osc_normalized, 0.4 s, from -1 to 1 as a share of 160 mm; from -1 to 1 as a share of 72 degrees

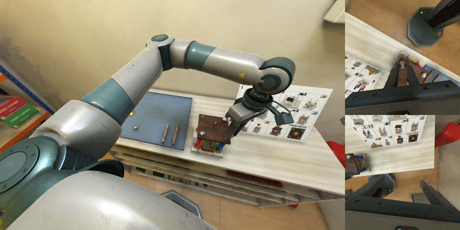R 527 -373 355, 0 0 -100, 0 -100 0, 128. L 456 -59 201, 0 0 -100, -79 61 1, 23. Head 28 49. Camera 124 34 606, 58 31 -75, 47 -88 0

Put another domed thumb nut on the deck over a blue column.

[0.000, 0.000, 0.000, 0.000, 0.000, 0.000, -1.00, 0.013, 0.027, -0.125, -0.001, -0.008, 0.000, 1.00, 0.000, 0.000]
